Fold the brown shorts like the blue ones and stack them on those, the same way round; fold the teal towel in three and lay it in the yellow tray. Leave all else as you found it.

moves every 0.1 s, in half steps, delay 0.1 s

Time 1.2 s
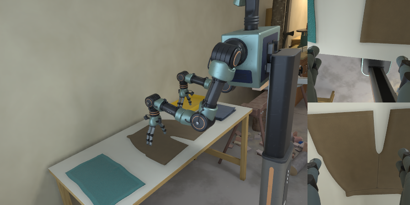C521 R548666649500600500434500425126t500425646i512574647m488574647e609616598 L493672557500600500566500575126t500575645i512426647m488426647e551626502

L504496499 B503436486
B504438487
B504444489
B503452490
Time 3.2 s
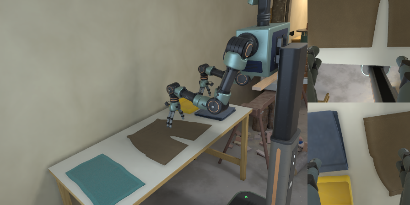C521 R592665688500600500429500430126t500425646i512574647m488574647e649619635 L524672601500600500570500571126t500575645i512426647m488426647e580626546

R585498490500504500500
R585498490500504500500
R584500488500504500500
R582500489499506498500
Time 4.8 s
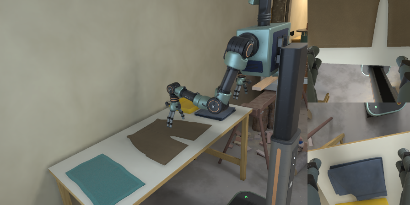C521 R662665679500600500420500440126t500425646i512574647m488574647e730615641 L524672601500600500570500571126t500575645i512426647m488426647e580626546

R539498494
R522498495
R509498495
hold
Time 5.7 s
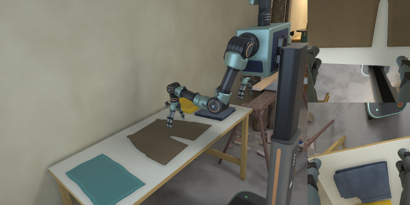C521 R669665678500600500419500441126t500425646i512574647m488574647e744599650 L524672602500600500570500571126t500575645i512426647m488426647e580626546

hold
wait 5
B501501500
B507500501
B518499503
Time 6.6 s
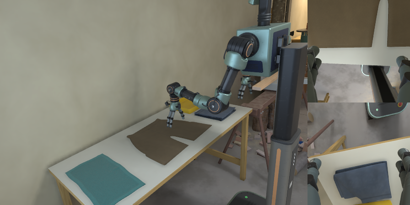C521 R669665678500600500419499441126t500425646i512574647m488574647e743599650 L524672602500600500570500571126t500575645i512426647m488426647e580626546

B531498505
B542498507
B552498509
B558498510
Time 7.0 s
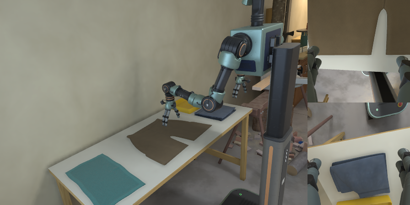C521 R658665688499600500420499440126t500425646i512574647m488574647e734599660 L514672609500600500569500572126t500575645i512426647m488426647e572626554

B560497510
B559497510
B554498509
B549498508
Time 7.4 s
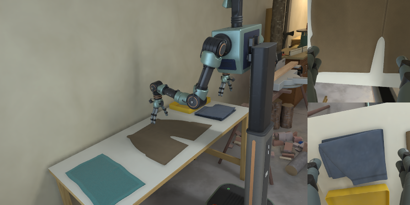C521 R636666707500600499422500437126t500425646i512574647m488574647e715599680 L494673625500600500567500574126t500575645i512426647m488426647e556626570

B538498506
B528498505
B515499503
hold
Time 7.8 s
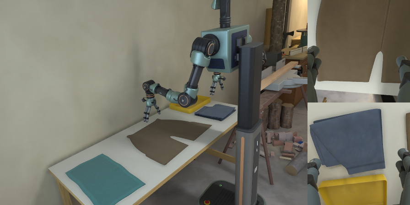C521 R623666718500600499423500436126t500425646i512574647m488574647e701599694 L483673633500600500566500575126t500575645i512426647m488426647e544626580

hold
hold
hold
hold
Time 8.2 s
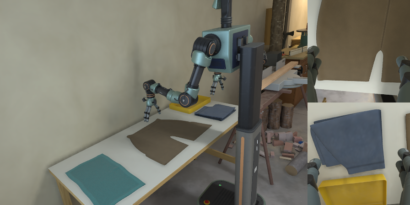C521 R624665717499600500423500436126t500425646i512574647m488574647e700599695 L484672632500600500566500575126t500575645i512426647m488426647e543626581

hold
hold
hold
hold
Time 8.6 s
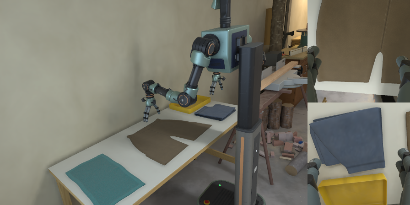C521 R623666718500600500423500436126t500425646i512574647m488574647e699599695 L483672633500600500566500575126t500575645i512426647m488426647e543626581

hold
R502502499 L500502497
R500516500e497520500 L497516500e498516501
R499532498e497538500 L498534501e498534501
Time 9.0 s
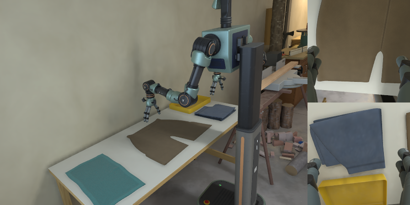C521 R624666718500600500423500436126t500425646i512574647m488574647e699599695 L483673633500600500566500575126t500575645i512426647m488426647e543626581

R499546498e498552494 L502548499e501544502
R500548497e497552490 L503548497e502542499
R503544497e496548493 L502544496e500540500
R503540497e499544498 L502540496e498540501
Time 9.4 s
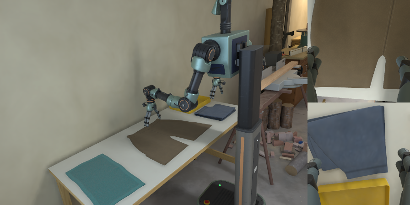C521 R623676718500600500423499436126t500425646i512574647m488574647e699609693 L483683633500600500566500575126t500575645i512426647m488426647e543634581

R500534497e499538506 L500534497e498540501
R499522498e503526516 L500522500e497538503
hold
hold
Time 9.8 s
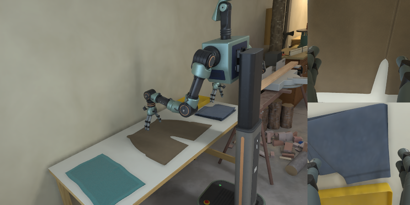C521 R623683718500600500423500436126t500425646i512574647m488574647e699617695 L483690633500600500566500575126t500575645i512426647m488426647e543643581

R503498497 L500498497
hold
hold
R499500496500502500500t500507500i500494500m500494500 L503500497500502500500t500493500i500507500m500507500
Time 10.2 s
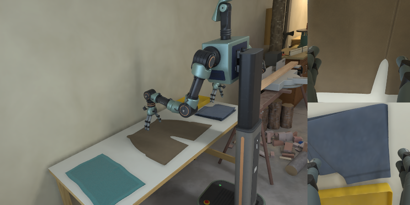C521 R623683718500600500423500436126t500425646i512574647m488574647e699616695 L483689633500600500566500575126t500575645i512426647m488426647e543643581

R498502494500504500500t500512500i500488500m500488500 L506500498500504500500t500488500i500512500m500512500
R495502491497506500500t500511500i500489500m500489500 L513502497503508500500t500489500i500511500m500511500
R494504487497510500500t500509499i500490499m500490499 L519504495506510501500t500491500i500511500m500511500
R490508482496514501500t500507500i500490500m500490500 L525506495506514501500t500493500i500511500m500511500
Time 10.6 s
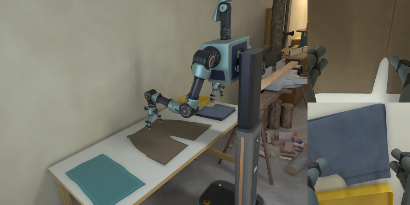C521 R622683717500600498421499439108t500437646i512562647m488562647e698619693 L485690633500600501569499572108t500563646i512438647m488438647e544644581

R487510477494516499500t500506500i500496500m500496500 L529508494506518501500t500494500i500511500m500511500
R484512474494520499500t500505500i500496500m500496500 L536510493507524499500t500494500i500511500m500511500
R481514471493524501500t500503501i500493500m500493500 L539510494508526501500t500494500i500511500m500511500
R480516470493526501500t500498500i500498500m500498500 L543512493508528501500t500493500i500511500m500511500
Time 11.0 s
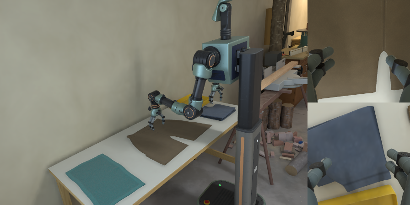C521 R619686712499600494413497450093t500444646i512555647m488555647e694627686 L492692632500600506579496561087t500555646i512451647m488451647e549645577

R480516470492524499500t500501500i500499500m500499500 L546512493508528501500t500492500i500511500m500511500
R482516468492524499500t500513500i500491500m500491500 L546512493508528501500t500491500i500512500m500512500
R480516467492526499500t500502500i500501500m500501500 L545514491508528501500t500491500i500510500m500510500
R479516468493526501500t500499499 L543514493510530500500t500491500i500505500m500505500
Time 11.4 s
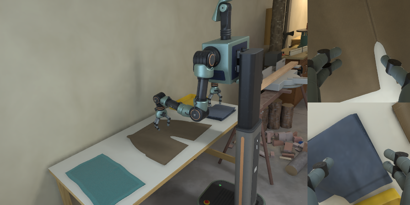C521 R615690706498599488406494467081t500450646i512548647m488548647e687634676 L501695631501599512590494543063t500546646i512465647m488465647e558647572

R480516470493526501500 L543512493510530500500t500491500i500504500m500504500
R482518468492526499500 L545512494508528501500t500493500i500501500m500501500
R482518468490526500500 L545512494508528501500t500492498i500508498m500508498
R482516468491526502500 L546514493508528501500t500497500i500501500m500501500
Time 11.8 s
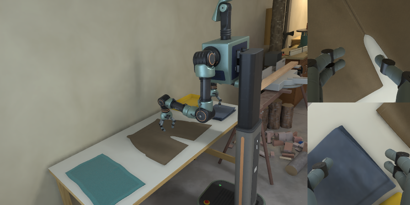C521 R610694699495598483401493487089t500446645i512553647m488553647e681639667 L510698630504598518597492523049t500536646i512469647m488469647e566647567

R482516468493526501500 L545512491508528501500t500493499i500505499m500505499
R480516467492526499500 L545512491508528501500t500498500i500497500m500497500
R479516468492526499500 L543512493510530500500t500499500i500498500m500498500
R480516470493526501500 L545514494509530498500
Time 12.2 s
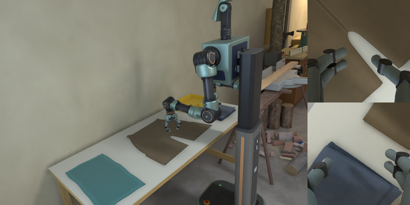C521 R606697692491597478400493507089t500446645i512553647m488553647e676641660 L520701628508597523600492501041t500530645i512472646m488472646e574647563

R480518470493526501500 L545512494508528501500
R482518468490526500500 L545512494508528501500
R482516468490526500500 L545512494508528501500
R482516468493524501500 L545512494508528501500
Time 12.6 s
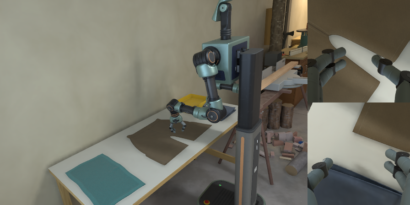C521 R601701686487596474404494526089t500446645i512553647m488553647e672642653 L529704628513596526598493479043t500531645i512471646m488471646e581645560

R479518468493526501500 L545514494510530500500
R480516470493526501500 L542514494510530500500
R480516470492526499500 L543514493508528501500
R482516468492524499500 L545512494508528501500
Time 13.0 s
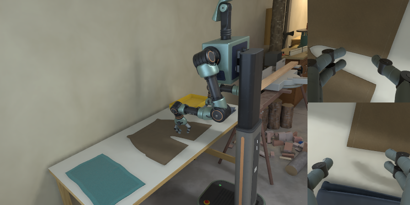C521 R597705679481594471411496544089t500446645i512553647m488553647e668642645 L539707627519594529591495458043t500531645i512471646m488471646e587644558

R481516471493524501500 L540510495507526499500
R484514474493522501500 L537510495507524499500
R487512477493518501500 L532508497506520501500
R489510480496516501500 L526508497506518501500
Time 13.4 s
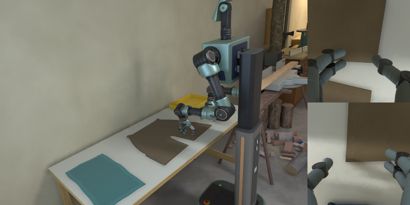C521 R593709674476592470419499559089t500446645i512553647m488553647e665642639 L547709626524592531581498442043t500531645i512471646m488471646e592642557

R493506485496512501500 L520506496503514500500
R495504491497508500500 L513504497503508500500
R496502495 L508500501503504500500
R497500497500502500500 L504500499
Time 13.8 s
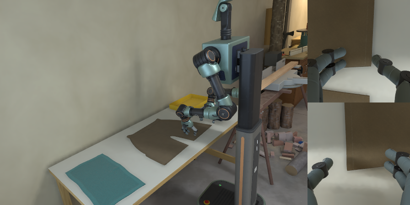C521 R591710671474591469424500565089t500446645i512553647m488553647e664641636 L551710625526591531576500435043t500531645i512471646m488471646e595641558

hold
hold
hold
R501498502500498500500t500510500i500492500m500492500 L496496501
R499496506t500513500i500489500m500489500 L490494503497498500500
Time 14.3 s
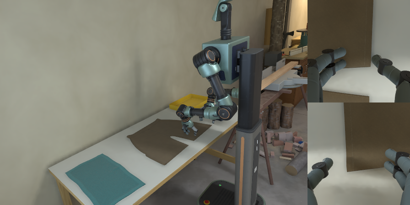C521 R591710670474591469425500566089t500447645i512552647m488552647e663641636 L551710625527591531576500434043t500531645i512471646m488471646e596641557

R498494510503496500500i500489500m500489500 L484492506497494500500
R496492514503494500500t500506500i500489500m500489500 L475490508496490498500
R494488518506490501500t500503500i500488500m500488500 L464486509494488499500
R492486522506488501500t500503500i500489500m500489500 L456482513494484499500
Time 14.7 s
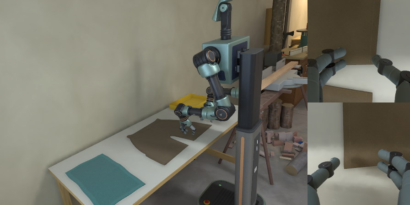C521 R590709673475592470422499563063t500459645i512539647m488539647e663642637 L547709626526592530579498439043t500531645i512471646m488471646e593642558

R489484527506486501500t500510500i500495500m500495500 L449478516492480499500
R487482531507484499500t500505500i500497500m500497500 L441474520492478499500
R488480536507482499500t500505500 L434472521489476499500
R487478537508482501500i500497499m500497499 L431472523489472499500
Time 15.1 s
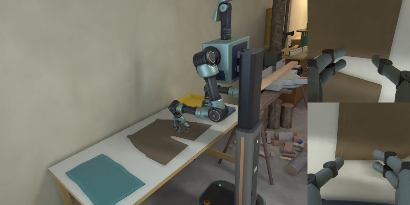C521 R588705679478593472416496554049t500466645i512531647m488531647e660644642 L535704630522593528587494451043t500531645i512471646m488471646e584645561

R485476538510482500500t500510498i500491498m500491498 L432472525489472499500
R484476537510480500500t500503499i500497499m500497499 L434470524489472499500
R485478536510480500500t500500501i500502500m500502500 L439472524489472499500
R485480536510480500500t500497501i500504501m500504501 L442472524489472499500
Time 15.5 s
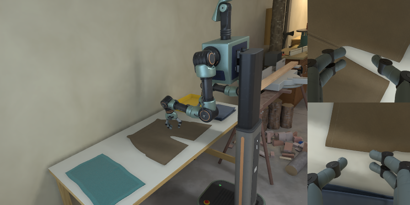C521 R584701687482595475409493541038t500471644i512526646m488526646e655646648 L520698635518595524595490471043t500531645i512471646m488471646e571647568

R484480534508480501500 L445474525489472499500
R484480534508480501500 L448476525489472499500
R486480533510482500500 L452478524489472499500
R484482531510482500500 L455478524490472500500
